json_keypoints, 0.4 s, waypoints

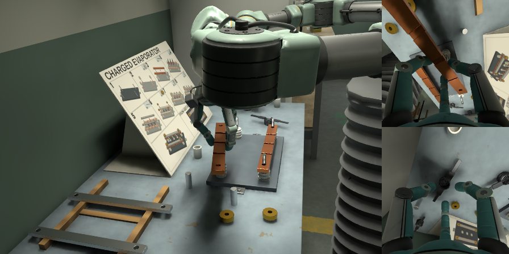R 580 -158 910, 0 0 -100, -28 96 0, 45, tips 0 -30 146, 26 15 147, -26 15 146. L 432 296 960, -2 4 -100, 89 46 0, 40, tips 0 14 148, 28 -21 147, -28 -20 147. Base. Camera 76 886 1289, 54 -74 -39, -82 -56 -8
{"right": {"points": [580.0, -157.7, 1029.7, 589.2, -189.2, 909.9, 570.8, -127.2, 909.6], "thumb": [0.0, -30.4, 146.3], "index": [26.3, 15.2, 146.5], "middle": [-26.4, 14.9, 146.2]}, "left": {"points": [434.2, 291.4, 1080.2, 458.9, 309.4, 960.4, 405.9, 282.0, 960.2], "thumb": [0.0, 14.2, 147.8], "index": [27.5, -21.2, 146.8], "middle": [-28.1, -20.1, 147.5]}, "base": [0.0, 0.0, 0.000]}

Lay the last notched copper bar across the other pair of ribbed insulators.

{"right": {"points": [580.1, -158.2, 1029.6, 589.4, -189.9, 909.7, 570.9, -127.4, 909.5], "thumb": [0.0, -30.5, 146.3], "index": [26.8, 15.6, 146.5], "middle": [-26.5, 14.9, 146.2]}, "left": {"points": [436.0, 214.9, 1074.4, 455.8, 220.4, 953.9, 412.2, 206.8, 954.8], "thumb": [0.0, -11.3, 132.6], "index": [25.5, -5.3, 143.9], "middle": [-24.5, -3.3, 144.4]}}
